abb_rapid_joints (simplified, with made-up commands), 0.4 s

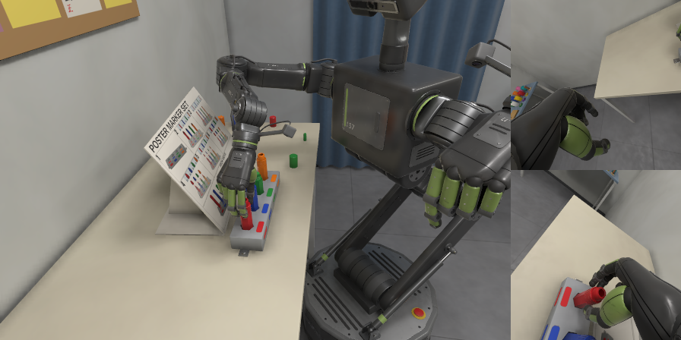R joints 102 23 -96 103 74 -59 47, 478 36 104, 0 -1 -100, 76 65 0, 32, tips 15 24 125, 24 70 126, 6 71 126, -10 40 66, -21 39 59. L joints 131 88 -80 109 98 -102 18, 340 430 301, 0 0 -100, -100 9 0, 27, tips 15 -17 125, 15 -75 125, 6 -44 74, -10 -41 66, -21 -39 59. Torso joints 280. Base. Camera 700 627 599, -34 -78 -53, -89 44 -8
T_ROB_R: MoveAbsJ [101.6,23.4,-96.1,103.5,73.8,-58.9,46.9], v10, fine, tool0;
T_ROB_R: g_MoveTo 31.9;
T_ROB_R: Set_thumb [15.0,23.6,124.5];
T_ROB_R: Set_index [24.0,70.5,125.6];
T_ROB_R: Set_middle [6.5,70.6,125.6];
T_ROB_R: Set_ring [-10.2,40.1,65.8];
T_ROB_R: Set_little [-21.2,39.3,59.4];
T_ROB_L: MoveAbsJ [130.9,88.4,-80.1,108.7,97.6,-102.1,17.6], v10, fine, tool0;
T_ROB_L: g_MoveTo 27.3;
T_ROB_L: Set_thumb [15.2,-17.3,124.9];
T_ROB_L: Set_index [15.4,-75.4,125.5];
T_ROB_L: Set_middle [6.1,-43.9,74.2];
T_ROB_L: Set_ring [-9.9,-40.6,65.7];
T_ROB_L: Set_little [-21.1,-38.9,59.3];
Set_torso [279.8];
Set_base [0.0,0.0,0.0];

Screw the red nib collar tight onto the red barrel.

T_ROB_R: MoveAbsJ [94.1,24.4,-87.9,91.0,100.3,-57.1,-10.5], v150, fine, tool0;
T_ROB_R: g_MoveTo 22.2;
T_ROB_R: Set_thumb [15.0,28.6,124.5];
T_ROB_R: Set_index [24.0,64.5,125.6];
T_ROB_R: Set_middle [6.5,64.6,125.6];
T_ROB_R: Set_ring [-10.2,40.0,65.9];
T_ROB_R: Set_little [-21.2,39.3,59.3];
T_ROB_L: Set_thumb [15.3,-17.4,124.9];
T_ROB_L: Set_index [15.3,-76.0,125.4];
T_ROB_L: Set_middle [6.0,-44.0,74.4];
T_ROB_L: Set_ring [-10.1,-40.6,65.4];
T_ROB_L: Set_little [-20.8,-38.8,59.4];
Set_base [0.0,0.2,0.0];
